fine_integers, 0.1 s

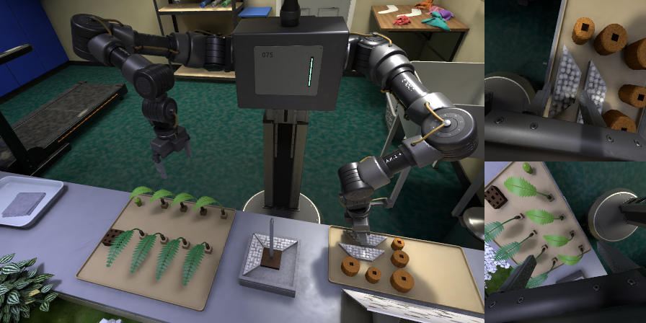R 397 -339 271, 0 0 -100, -92 40 -1, 110. L 435 290 40, 2 31 -95, 100 -7 0, 50. Base. Camera 993 24 845, -73 -17 -66, -17 98 -7
39744,-33870,27060,-17253,26234,-77,11000,43497,29030,3987,-21288,-19824,-3372,4971,0,0,0

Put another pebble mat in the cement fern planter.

39725,-33883,27058,-17252,26235,-76,11000,43508,29025,3175,-21313,-19821,-3377,4971,17,0,-5
